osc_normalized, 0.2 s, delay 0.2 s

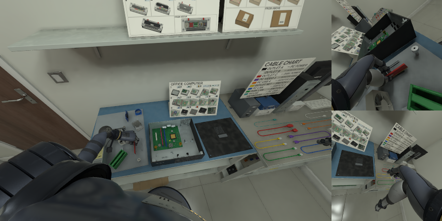R 410 -410 434, 0 0 -100, 100 0 0, 96, tips 15 -12 123, 21 106 124, 4 106 125, -13 107 122, -28 104 102. L 348 357 37, 6 -8 -99, -55 83 -10, 0, tips 15 -39 125, 23 -54 125, 6 -54 126, -9 -40 59, -21 -40 53. Base. Camera 122 28 788, 60 24 -76, 37 -93 0

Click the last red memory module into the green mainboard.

[0.000, 0.000, 0.000, 0.000, 0.000, 0.000, -1.00, 0.000, 0.000, 0.000, 0.000, 0.000, 0.000, 0.000, 0.000, 0.000, 0.000, 0.000, 0.000, 0.000, 0.000, 0.000, 0.079, -0.107, 0.150, -0.013, -0.005, -0.014, 0.99, 0.000, 0.000, 0.000, 0.000, 0.000, 0.000, 0.000, 0.000, 0.000, -0.003, -0.005, -0.009, -0.002, -0.005, -0.012, 0.000, 0.000, 0.000]
